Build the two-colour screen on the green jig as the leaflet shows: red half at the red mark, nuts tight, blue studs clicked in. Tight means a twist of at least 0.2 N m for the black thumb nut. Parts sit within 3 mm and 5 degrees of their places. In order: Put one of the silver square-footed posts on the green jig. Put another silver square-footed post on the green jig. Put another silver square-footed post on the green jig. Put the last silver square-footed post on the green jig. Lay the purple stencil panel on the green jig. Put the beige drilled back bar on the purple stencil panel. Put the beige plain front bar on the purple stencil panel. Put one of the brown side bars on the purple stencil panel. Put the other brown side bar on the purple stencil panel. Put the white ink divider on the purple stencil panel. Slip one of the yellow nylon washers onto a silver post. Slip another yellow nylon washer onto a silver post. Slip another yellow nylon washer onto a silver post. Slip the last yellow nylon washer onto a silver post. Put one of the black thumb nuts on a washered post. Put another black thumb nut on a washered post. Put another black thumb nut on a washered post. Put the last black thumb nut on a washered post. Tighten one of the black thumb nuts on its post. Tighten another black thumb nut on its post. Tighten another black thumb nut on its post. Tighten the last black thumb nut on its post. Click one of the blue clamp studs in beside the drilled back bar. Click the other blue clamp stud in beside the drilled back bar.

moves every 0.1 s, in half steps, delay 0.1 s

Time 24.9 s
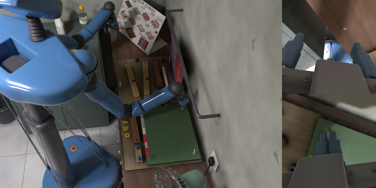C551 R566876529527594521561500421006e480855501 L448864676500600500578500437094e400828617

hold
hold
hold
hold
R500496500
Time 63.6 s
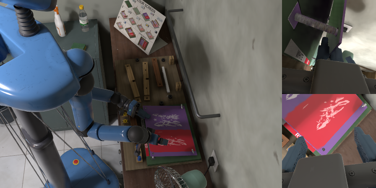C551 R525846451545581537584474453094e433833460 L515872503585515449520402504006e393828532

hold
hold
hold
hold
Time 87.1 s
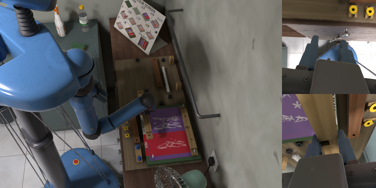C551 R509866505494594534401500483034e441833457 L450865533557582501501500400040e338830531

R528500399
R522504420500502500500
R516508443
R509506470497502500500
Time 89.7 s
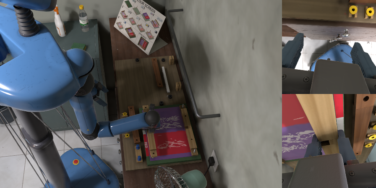C551 R515870484495594534401500486034e440833457 L450865533557582501502500400094e338830531

hold
R498520499
R498540499
R500542500
R500532500501500498514
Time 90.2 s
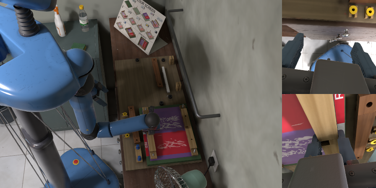C551 R514876484495594534401500486034e439833457 L450865533557582501502500400094e338830531

R497518500
hold
hold
hold
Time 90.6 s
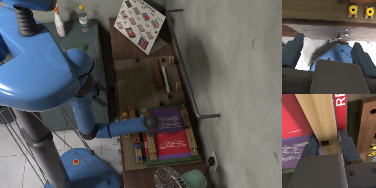C551 R514879484495594534401500486048e438833456 L450865533557582501502500400094e338830531

hold
R501496498
R500478500
R496460502497500500500
R473462510483498500500
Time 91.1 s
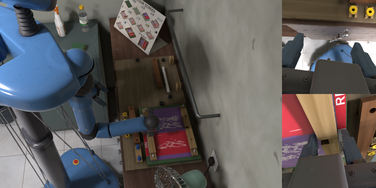C551 R514878484495594534401500486048e438833456 L450865533557582501502500400094e338830531

R447474519467496498491
R429488521458496497500 L497500500
R423498519456496493500
R437500512463496491500
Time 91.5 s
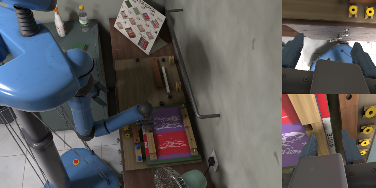C551 R504872487496599513401498484048e433833454 L450865533557582501502500400094e338830531

R457500506473498493500
R479500502487498498500
hold
R502500501500500500500
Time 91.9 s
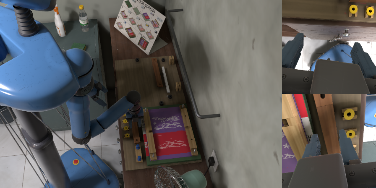C551 R494872489502600491402500482039e430832449 L450865533557582501502500400094e337830531

hold
hold
R498500499
hold
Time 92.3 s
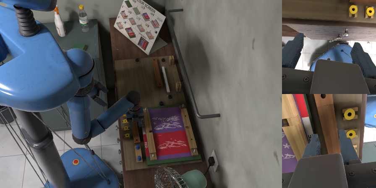C551 R494872489502600491402500482039e430832449 L450865533557582501502500400094e338830531

R497506510
R494514533
R492522546
R491526543
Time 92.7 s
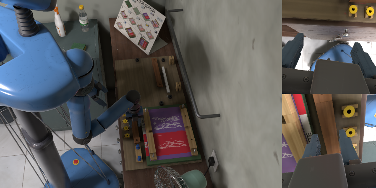C551 R494873492502600491402500482039e431832449 L450865533557582501502500400094e337830531

R494524530
R497524515
R498524503
R498524499
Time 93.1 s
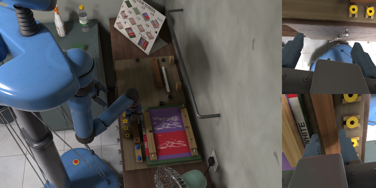C551 R492879499502600491402500482039e434833450 L450865533557582501502500400094e338830531

R500522500
R500522500
R500518500
hold
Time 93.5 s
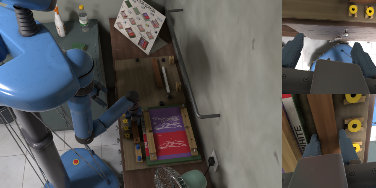C551 R492884499502600491402500482039e433833450 L450865533557582501502500400094e337830531

hold
R500498500500500500488
hold
R500500500
hold
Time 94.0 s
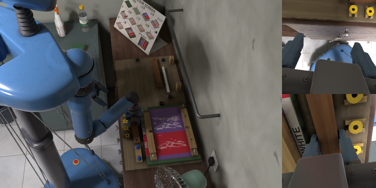C551 R492885499502600491402500482039e433833450 L450865533557582501502500400094e337830531

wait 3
R500500500500500500492
hold
hold
R500474500501500498500
R503448500502498497500
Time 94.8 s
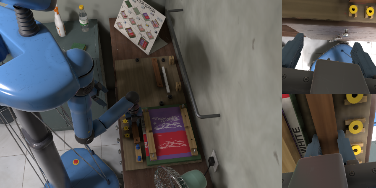C551 R492885499502600491402500482033e433833450 L450865533557582501502500400094e337830531

R516434492504490498500
R532434483503478500500
R550458472500464500500
R563484464500454500500
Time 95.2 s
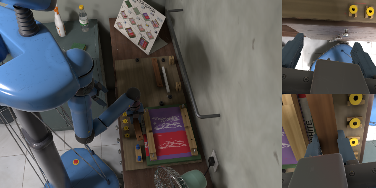C551 R496872497504600494404502474033e434833451 L450865533557582501502500400094e337830531

R567498457500450500500
R569500456500450500500
R568498453498450499500
R569498448498450499500
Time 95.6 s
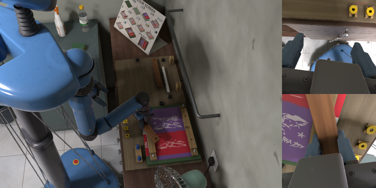C551 R510871488505600497419502441033e438833455 L450865533557582501502500400094e337830531

R568498446498450499500
R567498444498450499500
R565498440498450499500
R564498438498450499500
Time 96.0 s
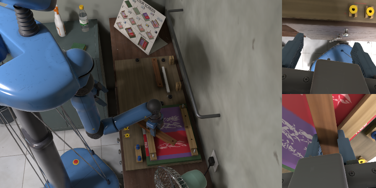C551 R525870476506600498447502415033e447833458 L450865533557582501502500400094e337830531

R564498435497448498500
R562498431498450496500
R558498429498450496500
R553500432497452498500
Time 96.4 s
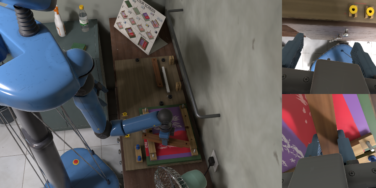C551 R539870462507600500483501401033e457832458 L450865533557582501502500400094e337830531

R541502446498462499500
R529504462498474499500
R514504480498488499500
hold
